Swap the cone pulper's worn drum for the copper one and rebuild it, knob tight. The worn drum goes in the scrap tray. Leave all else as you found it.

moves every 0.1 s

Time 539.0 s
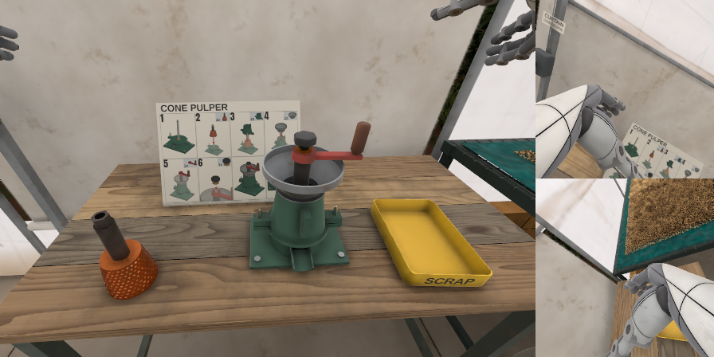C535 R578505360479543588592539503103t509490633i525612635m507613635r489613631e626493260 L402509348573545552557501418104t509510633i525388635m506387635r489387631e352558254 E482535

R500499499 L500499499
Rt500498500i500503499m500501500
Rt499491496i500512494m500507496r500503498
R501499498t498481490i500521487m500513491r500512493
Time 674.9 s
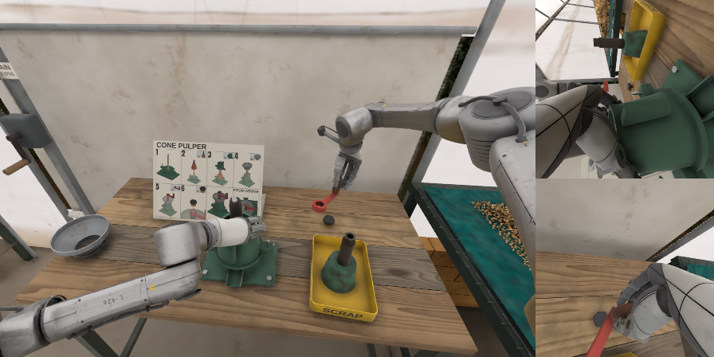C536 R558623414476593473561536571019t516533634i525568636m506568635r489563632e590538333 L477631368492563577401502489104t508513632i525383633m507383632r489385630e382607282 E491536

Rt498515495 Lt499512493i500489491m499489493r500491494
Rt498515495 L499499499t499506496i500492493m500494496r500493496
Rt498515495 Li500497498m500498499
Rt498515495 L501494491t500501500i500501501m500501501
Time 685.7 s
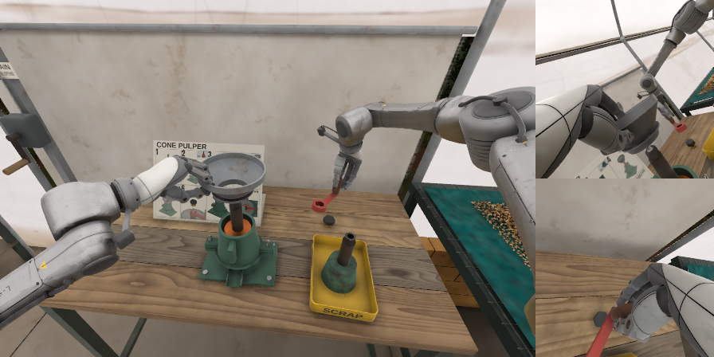C536 R558623414476593473561536571019t516533634i525568636m506568635r489563632e590538333 L464584356550571549449570450000t518454633i525442634m505441634r489438631e367604264 E491536

Rt497515495 L500542498503500497500t502464479
Rt497515495 L499546498t502464479
Rt497515496 L500545498t502463479
Rt497515496 L500537498t502463479
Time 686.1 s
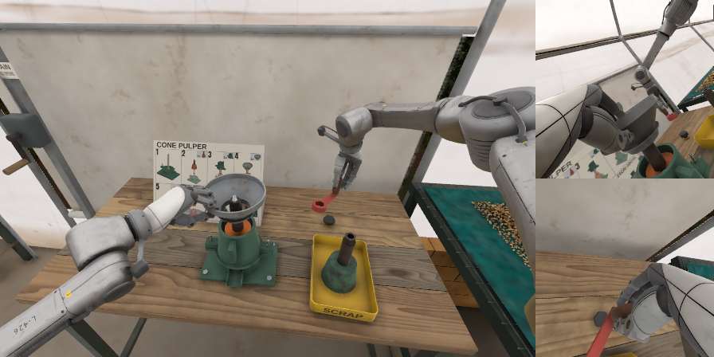C536 R558623414476593473561536571019t516533634i525568636m506568635r489563632e590538333 L464604356552568551451573452000t518454633i525442634m505442634r488438631e371615256 E491536

Rt497515495 L500527498t502464479
Rt497515495 L499518499t502463479
Rt497515495 L500514498t502464479
Rt497515495 L500510498t502464479
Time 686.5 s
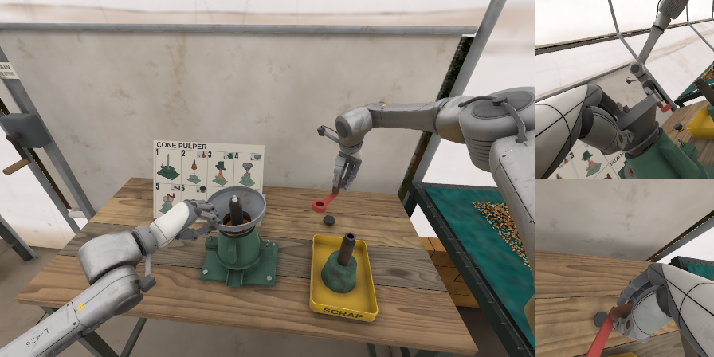C536 R558623414476593473561536571019t516533634i525568636m506568635r489563632e590538333 L464614356552568551451573452000t518454633i525442634m505442634r488438631e372618252 E491536

Rt497515495 L500508498t502464479
Rt497515495 L500505498t502464479
Rt497515495 Lt502464479
Rt497515495 Lt501464479
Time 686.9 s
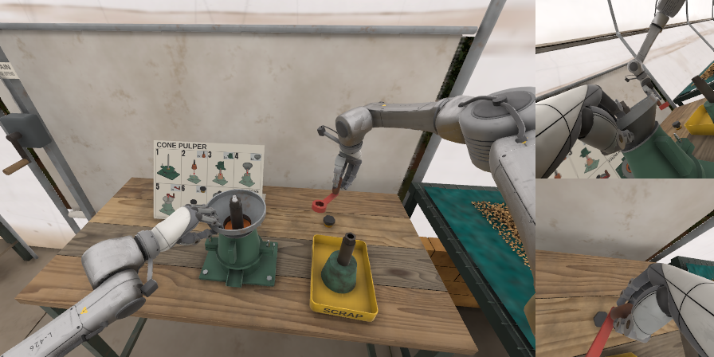C536 R558623414476593473561536571019t516533634i525568636m506568635r489563632e590538333 L464617356552568551451573452000t518454633i525442634m505442634r488439631e372619251 E491536

Rt497515495 L500499499t501464479
Rt497515496 L500500499t501467482i496519491m500509495
Rt497515496 Lt500484494i498509497m500504498r500502499
Rt497515495 Lt500501500i501500500m500501500r500501500
Rt497515495 Li502500500m500499500r500499500
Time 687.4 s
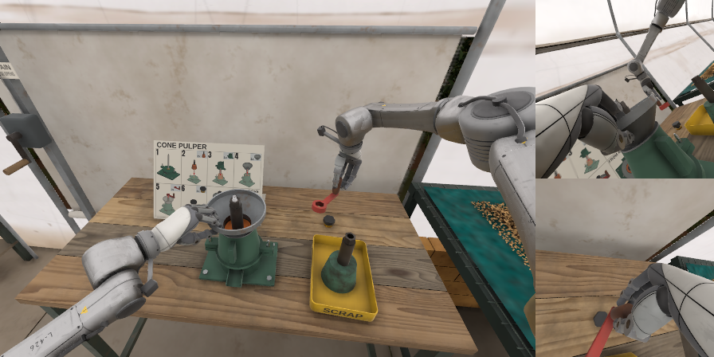C536 R558623414476593473561536571019t516533634i525568636m506568635r489563632e590538333 L464617356552568551451573452000t518456633i525440635m505441635r488438631e372619251 E491536

Rt497515495 Li501500500
Rt497515495 Lt500500499i500500499m500499499r500499500
Rt497515495 Lt500501499i500499499m500498499r500498500
Rt497515495 Lt499507500i500494499m500494500r500494500
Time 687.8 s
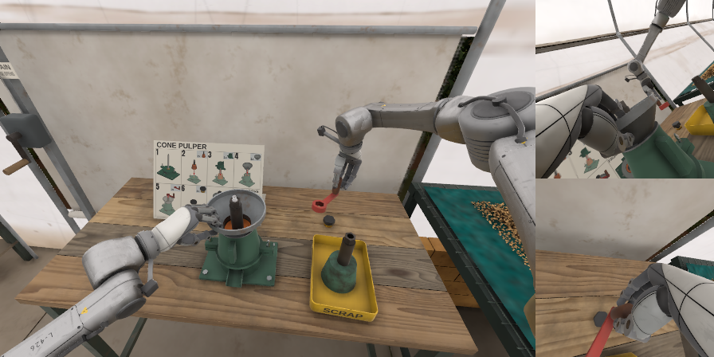C536 R558623414476593473561536571019t516533634i525568636m506568635r489563632e590538333 L464617356552568551451573452002t517457633i525439634m505439634r488436631e372619251 E491536

Rt497515495 Lt498513501i500489500m500490501r500490500
Rt497515495 Lt498514501i500487501m501488501r501489500
Rt497515495 Lt498512501i500488501m501488501r501489500
Rt497515496 Lt498510501i500490501m501490501r500490500
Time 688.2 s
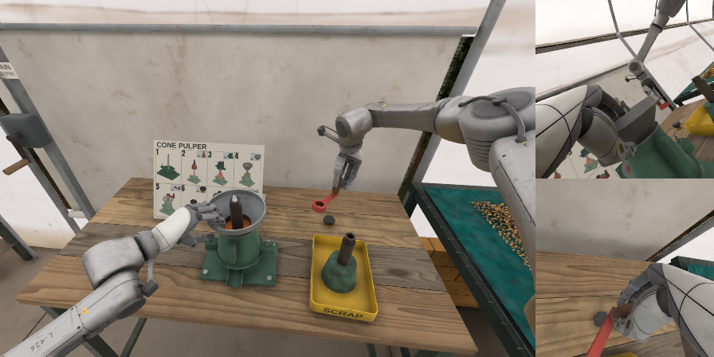C536 R558623414476593473561536571019t516533634i525568636m506568635r489563632e590538333 L464617356552568551451573452033t515473634i525424635m506424635r489422631e373619251 E491536

Rt497515496 Lt499507500i500495500m500494500r500494500
Rt497515495 Lm500498500r500499500
Rt497515495
Rt497515495
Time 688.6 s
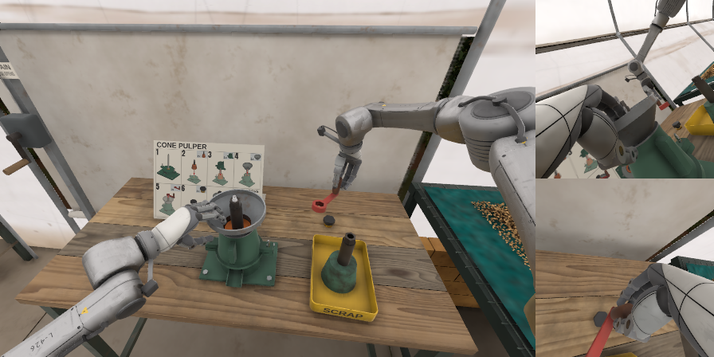C536 R558623414476593473561536571019t516533634i525568636m506568635r489563632e590538333 L464617356552568551451573452041t514478634i525421635m506420635r489419631e373619251 E491536

Rt497515495
R499489498t497515495 L495493494
R499476497499501500500t497515495 L489484488
R491465490500505500500t497515495 L480477483500498501500
R479461480500510499500t497515495 L471475482499497501500t500501500i500499500m500499500
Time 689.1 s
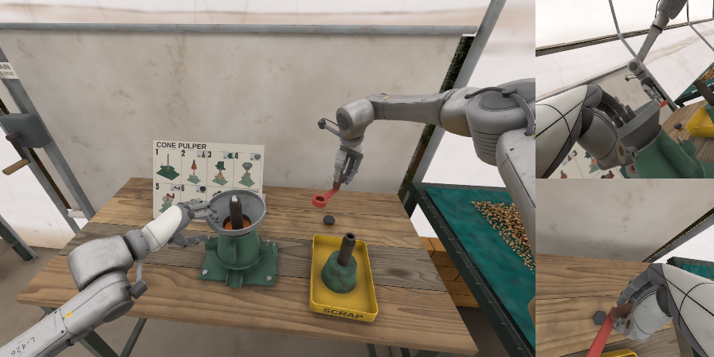C536 R557616412476593474563536569019t516533634i525568636m506568635r489563632e591533331 L460612352552568551452573452041t514478634i525421635m506420635r489419631e368616247 E491536

R469462471500514498500t497515496 L461478486498493501500t499504500i500495500m500495500r500496500
R464467468500517497500t497515495 L453484494497489501500t499508500i500492500m500492500r500493500
R462471466500519497500t497515495 L449491501495485502500t498510500i499490500m500490500r500490500
R461472466500519497500t497515495 L448495506495483503500t498510500i500490500m500490500r500490500
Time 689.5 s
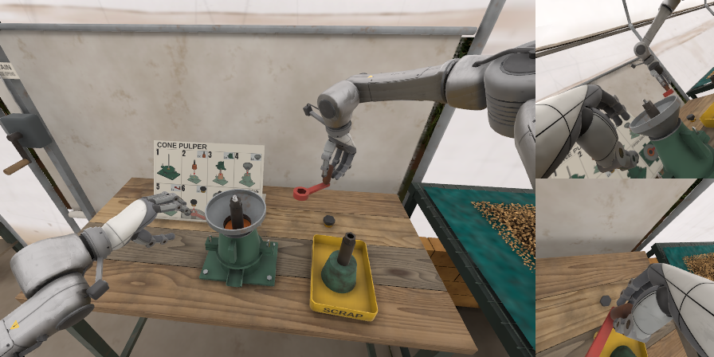C536 R543603401474595481579532553019t516533634i525568636m506568635r489563632e588520330 L442605350543572555458569442056t513485634i525413635m506413635r489412631e362610238 E491536

R462472466500519497500t497515495e475475499 L447496508495482503500
R462472465500519497500t497515496e473476499 L447497508495482503500i500497500m500497500
R462472464500519497500t497515496e472479499 L446497507495482503500
R462472465500519497500t497515495e470482500 L447496507495482503500
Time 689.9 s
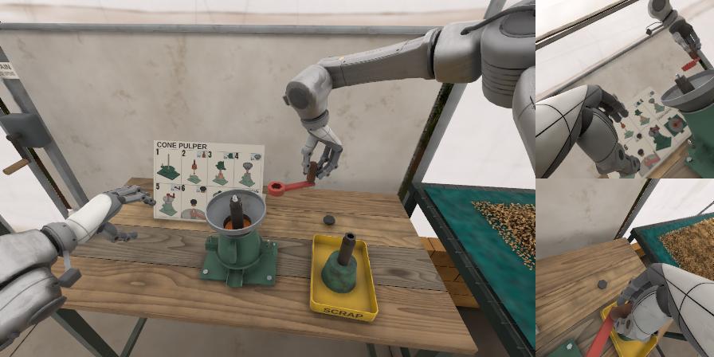C536 R528592387474596490591528530019t516533634i525568636m506568635r489563632e579509328 L419604353526577558472563428069t512492634i525406635m506406635r489406631e360609232 E491536

R462473465500519497500t497515495e469484500 L449497507495482503500
R461474465500519498500t497515495e468485499 L451497508495483503500
R461477464500519498500t497515495e466487499 L460498507496486503500
R461479465500519498500t497515495e465489499 L471497505497489502500
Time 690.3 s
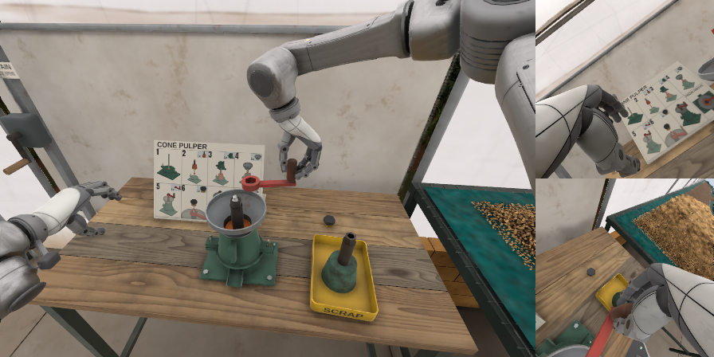C536 R512581374476597498597524504019t516533634i525568636m506568635r489563632e567502327 L398603357511582556487557419069t512492634i525406635m506406635r489406631e358607231 E491536

R470493472500515498500t497515495 L485498502
R483511483499509499500t497515495 L495498500499497501500
R495522493t497515496 L501499500500499501500
R501522498t497515496
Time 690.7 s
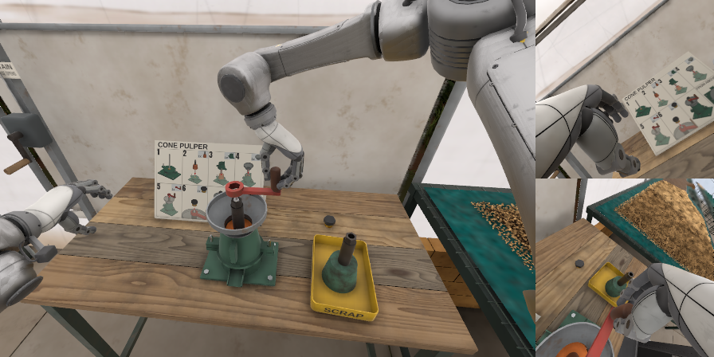C536 R504584367479598501597521490019t516533634i525568636m506568635r489563632e560502329 L394603358507583555491556417069t512492634i525406635m506406635r489406631e359607232 E491536

R502514499t497515495
Rt497515495
Rt497515495
Rt497515495
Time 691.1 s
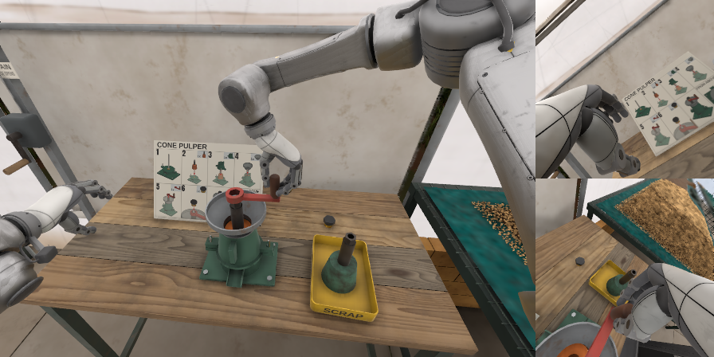C536 R503588366479598501597521490019t516533634i525568636m506568635r489563632e559504329 L394603357506583556491556418069t512492634i525406635m506406635r489406631e359607231 E491536

Rt497515495
Rt497515495
R503499499t497515495
R504499500t497515495 L503499499
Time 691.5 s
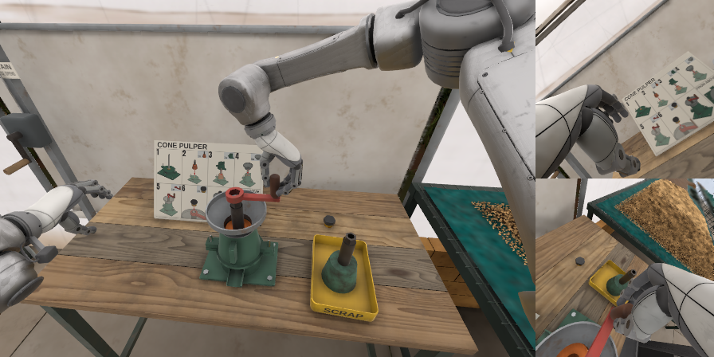C536 R503588366479598501597521490019t516533634i525568636m506568635r489563632e559504329 L394603357506583556491556418069t512492634i525406635m506406635r489406631e359607231 E491536

R503499500501500501500t497515495
Rt497515495
Rt497515496
Rt497515496
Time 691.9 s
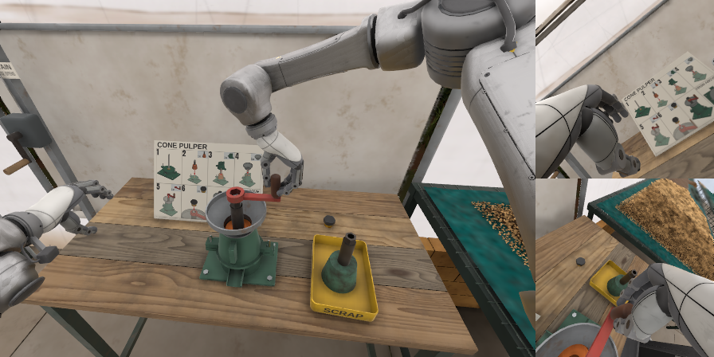C536 R504588367478598502597522490019t516533634i525568636m506568635r489563632e560504329 L394603357506583556491556418069t512492634i525406635m506406635r489406631e359607232 E491536

Rt497515495
R502500498501500500500t497515495
R503502497502499500500t497515495 L502498499
R502504497t497515495
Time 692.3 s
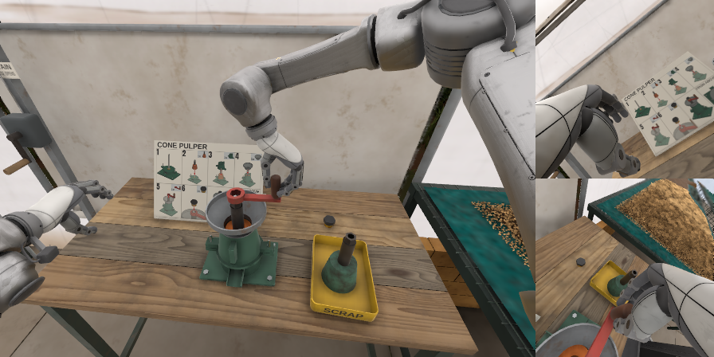C536 R504589367479598503597521491019t516533634i525568636m506568635r489563632e560504329 L395603357506583556491556418069t512492634i525406635m506406635r489406631e359607232 E491536

R502505498t497515495
R501507499t497515495 L501499499
R501508499t497515496
R501508499t497514496i499490497
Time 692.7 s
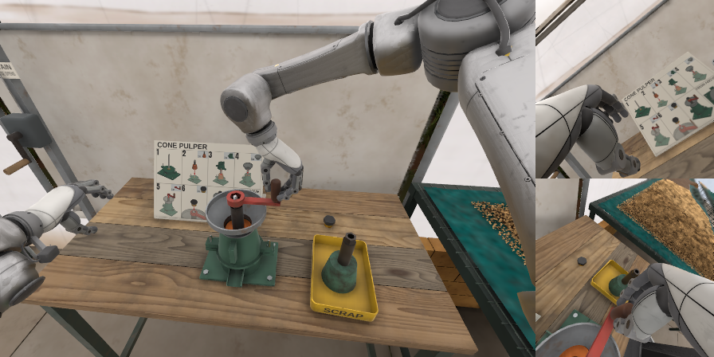C536 R504592367479598503597522491019t516533634i525568636m506568635r489563632e559506330 L395603358506583556491556418069t512492634i525406635m506406635r489406631e359607232 E491536

R501507498t497515496
R501504498t497515495
Rt497515495
R502499499t497515495
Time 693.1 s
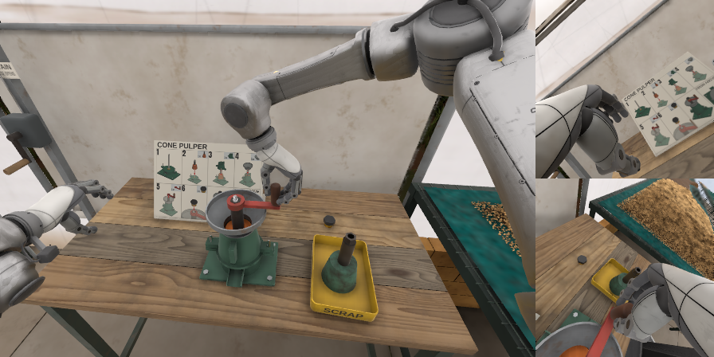C536 R504595366479598503597522491018t516533634i526568636m507568635r489563632e559507331 L395603358506583556491556418069t512492634i525406635m506406635r489406631e359607232 E491536

Rt497514496
Rt497512496i499492497m500496498
R501499499t499505499i499497499m500498499
Rt500499500i500501500m500501500
Rr500501500
Ri500501500m500501500r500502500
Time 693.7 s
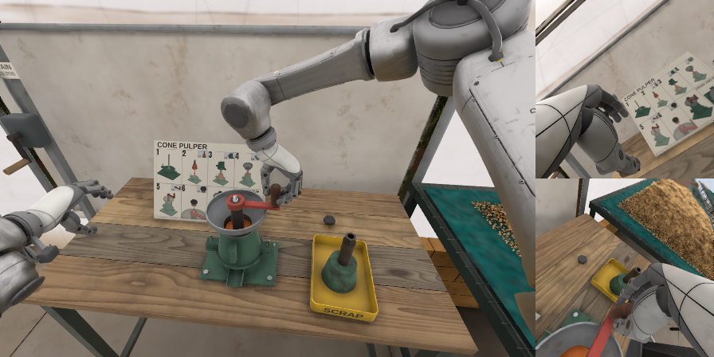C536 R504595366478598503597522491021t515532634i526570636m507569635r489563632e559507331 L395603358506583556491556418069t512492634i525406635m506406635r489406631e359607232 E491536

Rt500499500m500501500r500502500
Rt500497500i500502500m500502500r500503500
Rt499494500i500506500m500506500r500507500
Rt499491500i499510499m500510499r500511500
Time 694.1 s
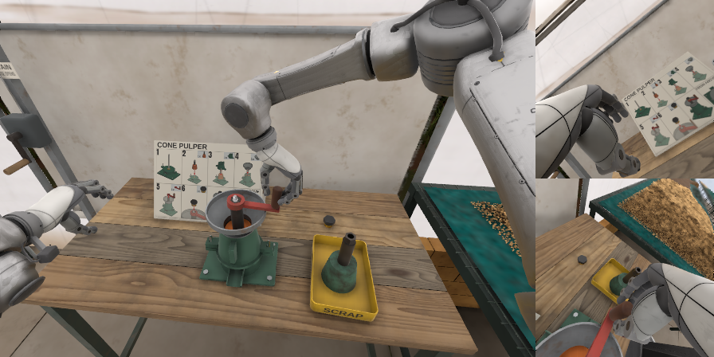C536 R504595366478598503597522491028t515529634i526573636m507573636r489567632e559507331 L394603358506583556491556418069t512492634i525406635m506406635r489406631e359607232 E491536

Rt498491500i498512499m500511499r500511500
Ri499506499m500506500r500511500
Ri500501500
R502498499
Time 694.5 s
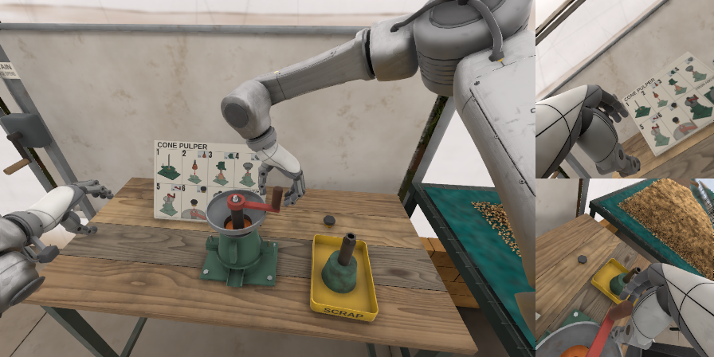C536 R504595366478598503597522491046t514520634i525583635m507583635r489581632e559507331 L395603358506583556491556418069t512492634i525406635m506406635r489406631e359607232 E491536

R504489499m500499500
R507477498
R512467500501498500500e509483490
R518465503501496499500t500499500i500501500m500501500r500501500e512482489
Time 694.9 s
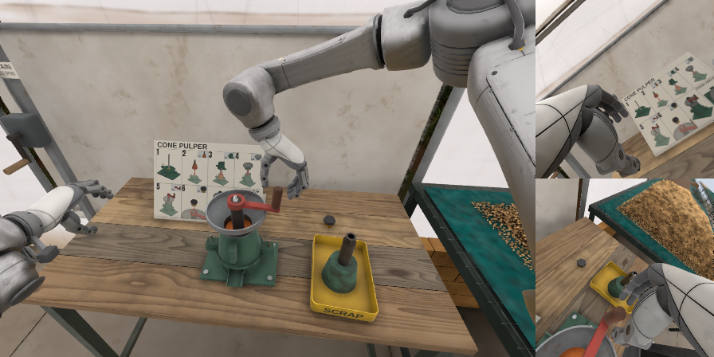C536 R506587367478598503597522492045t514520634i525582635m507582635r489582632e562503328 L395603358506583556491556418069t512492634i525406635m506406635r489406631e359607232 E491536

R526479513501490498500t499497500i500503500m500503500r500503500e515491493
R534501523501485498500e518503499
R537518530501482497500
R536525531502481497500i500501500
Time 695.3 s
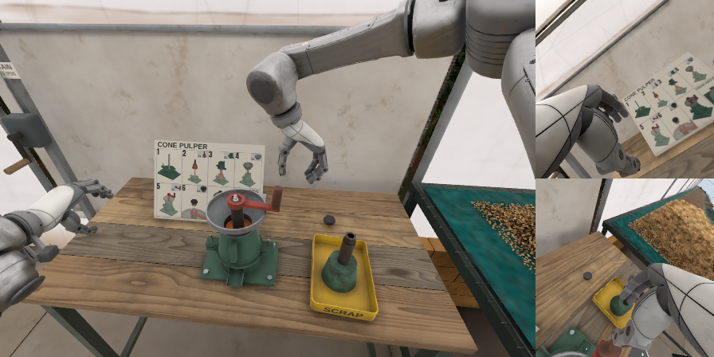C536 R518584375481598501598519511051t513517634i525584635m507585635r489585632e570501327 L395603358506583556491556418069t512492634i525406635m506406635r489406631e359607232 E491536

R535527530502480497500
R535527528503480497500
R535526528503480497500
R535527528503481497500
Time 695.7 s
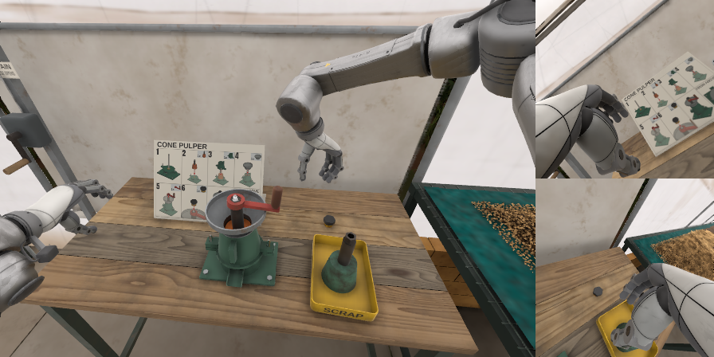C536 R532596387485599498591515539051t513517634i525585635m507585635r489585632e578507328 L394603358506583556491556418069t512492634i525406635m506406635r489406631e359607232 E491536

R534529528503481497500
R532532527503481497500
R530535525503480497500e512520505
R527537522503480497500
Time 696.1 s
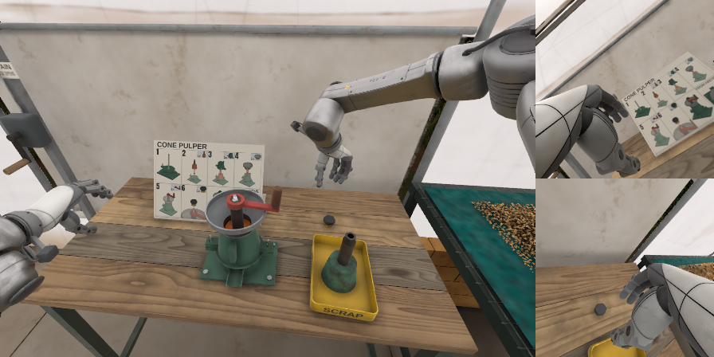C536 R545609399490599497578509562051t513517634i525585635m507585635r489585632e585515329 L394603358506583556491556418069t512492634i525406635m506406635r489406631e358607232 E491536

R524541519503480497500
R521545517503481497500
R517550515503481497500
R513553511502481498500
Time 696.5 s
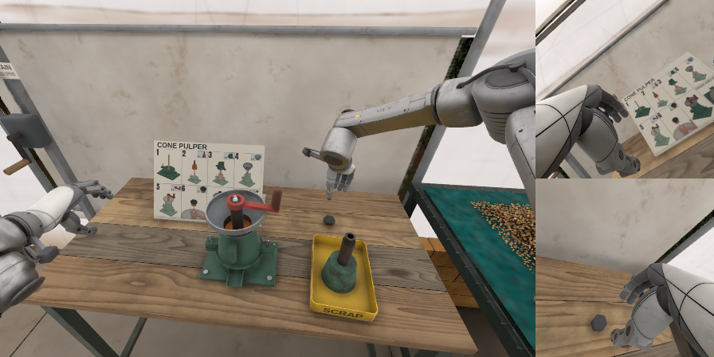C536 R554627407496600498558504582051t513517634i525585635m507585635r489585632e589526332 L394603358506583556491556418069t512492634i525406635m506406635r489406631e359607232 E491536

R509554507502482498500
R506552504503483498500
R503543501503487499500
R501531499502491499500
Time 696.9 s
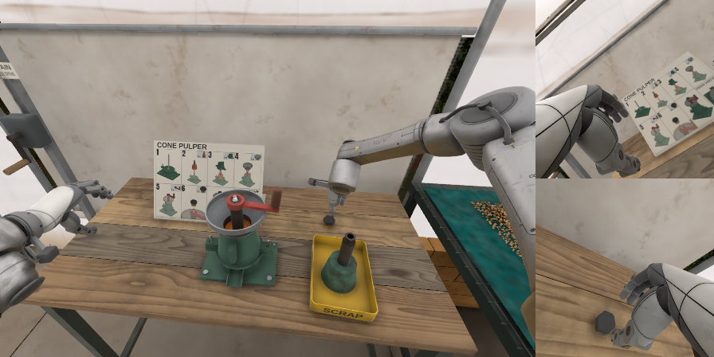C536 R557648410500600499537501593051t513517634i525585635m507585635r489585632e589540334 L394603358506583556491556418069t512492634i525406635m506406635r489406631e358607232 E491536

R500517498501495500500
hold
hold
hold
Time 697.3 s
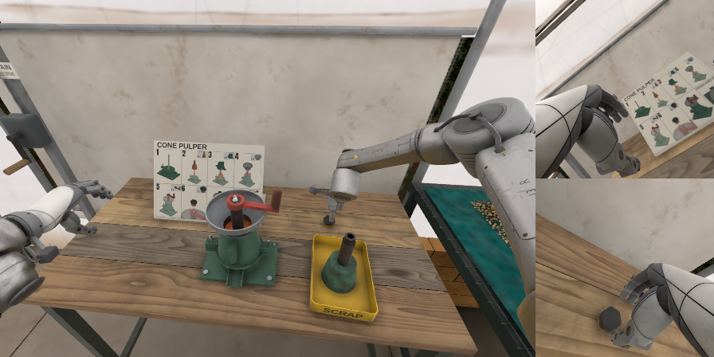C536 R557653409500600500533500594051t513517634i525585635m507585635r489585632e589542335 L394603358506583556491556418069t512492634i525406635m506406635r489406631e359607232 E491536

R500500499
hold
R500504499500499500500e494503502
R499513498500498500500
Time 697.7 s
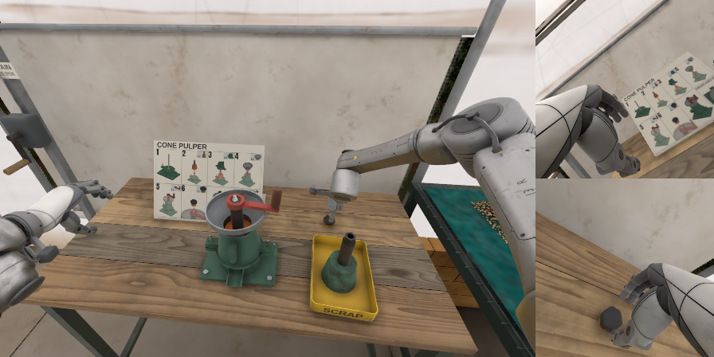C536 R557654410500600500532500595051t513517634i525585635m507585635r489585632e588542335 L394603358506583556491556418069t512492634i525406635m506406635r489406631e358607232 E491536

R498519498500497500500
R499520498500497500500
R500515499
R500507498501499500500
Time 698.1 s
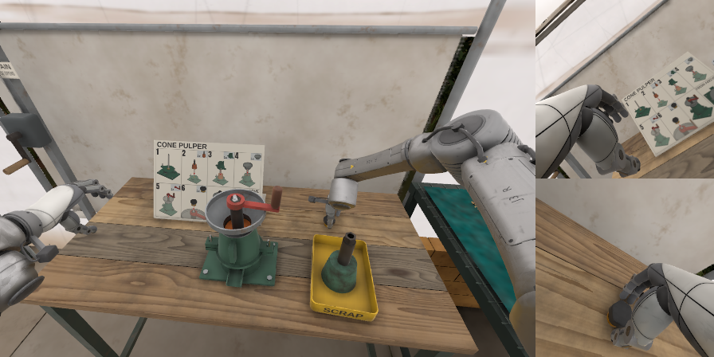C536 R556661409500600499529501596051t513517634i525585635m507585635r489585632e586548336 L394603358506583556491556418069t512492634i525406635m506406635r489406631e358607232 E491536

hold
hold
Rt500503500i500497500m500497500r500497500
Rt501506500i500494500m500494500r500493500
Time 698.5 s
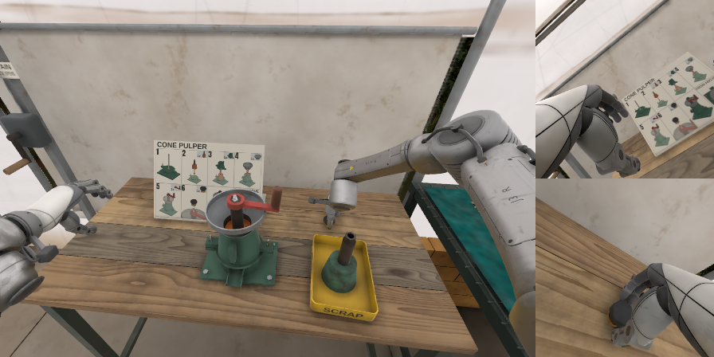C536 R557661409500600500528500596049t513518634i525583635m507583635r489584632e586548336 L394603358506583556491556418069t512492634i525406635m506406635r489406631e358607232 E491536

Rt501509500i500491500m500491500r500490500
Rt502510500i500490500m500490500r500495500
Rt500507499i499497500m500498500r500496500
Rt502522494i499489497m500496498r500497500
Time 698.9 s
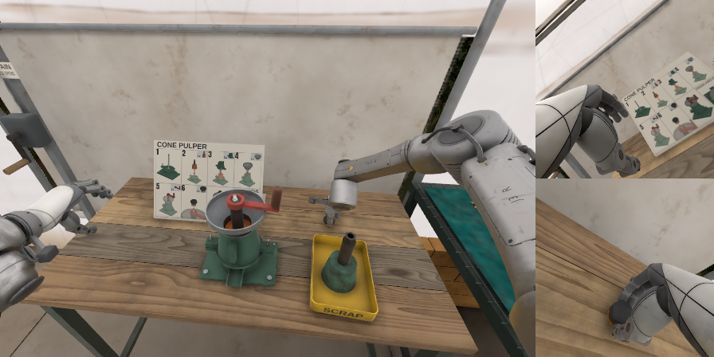C536 R556661409500600500529500596036t514525634i525577636m507577635r489576632e586548336 L394603358506583556491556418069t512492634i525406635m506406635r489406631e358607232 E491536

Rt504538486i498481494m500492496
Rt504540483i498476492m499488495
Rt504540483i497473491m499485495
Rt504539484i497472491r500497500
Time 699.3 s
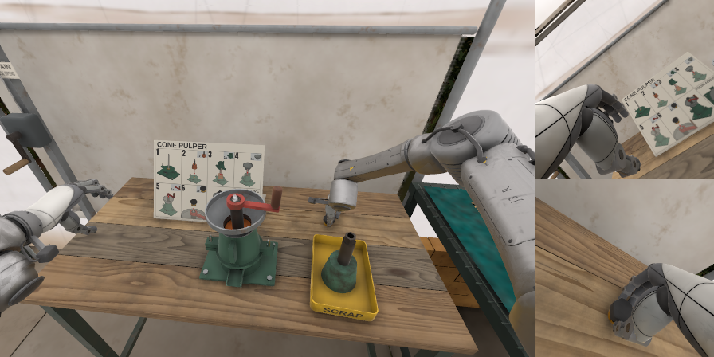C536 R556661409500600500529500596032t515528633i525577635m506576635r489573632e586548336 L394603358506583556491556418069t512492634i525406635m506406635r489406631e358607232 E491536

Rt504539484
Rt503537485i497474492m500487496
Rt503534487i497476493m500488497
Rt502531489i498478494m500489497
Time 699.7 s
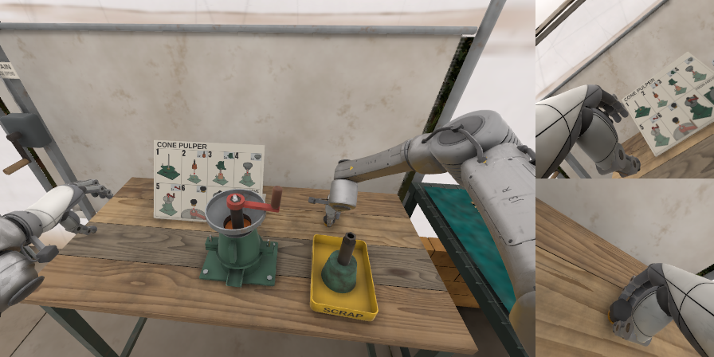C536 R556661409500600500529500596032t515528634i525577635m506576635r489571632e586548336 L394603358506583556491556418069t512492634i525406635m506406635r489406631e358607232 E491536

Rt502528490i498480494m500490497
R499499498t501526492i498481495
Rt501525492i498482495m500491497
Rt501524492
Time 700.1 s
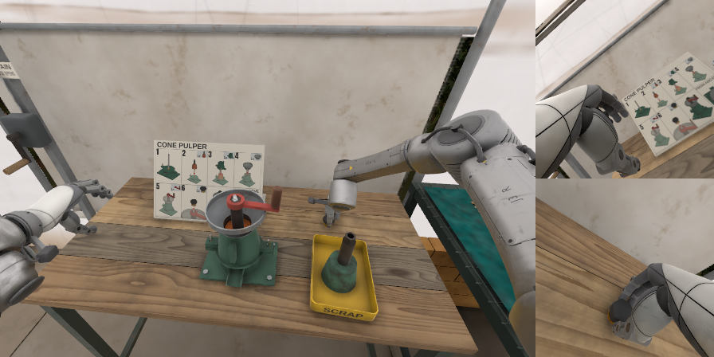C536 R556661409500600500529500596033t515527634i525577635m506576635r489571632e585548336 L394603358506583556491556418069t512492634i525406635m506406635r489406631e358607232 E491536

Rt501524493
Rt501526492i498481495
R501498498t502530490i498479494m500490497
R500489498t502531489
R500476499t502531489
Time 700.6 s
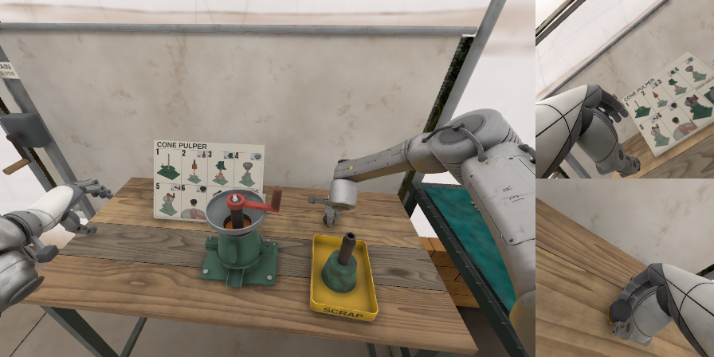C536 R556660409500600500529500596033t515527634i526577635m507576635r489571632e586547336 L394603358506583556491556418069t512492634i525406635m506406635r489406631e358607232 E491536

R495462498500498500500t501531490
R489452497500496500500t501530490
R480448496500493500500t501530490i497480494
R473451495499490500500t501529490
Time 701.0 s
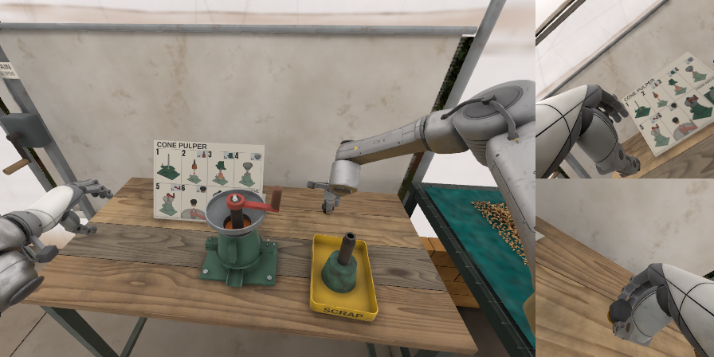C536 R553645409500600501525499597033t515527634i526577635m507576635r489571632e589534333 L394603357506583556491556418069t512492634i525406635m506406635r489406631e358607232 E491536

R465456494499488500500t501529491
R461460494500486500500t501528491i498481495
R457463493500485500500t501528491e488482500
R455466491500484500500t501528491e487483500
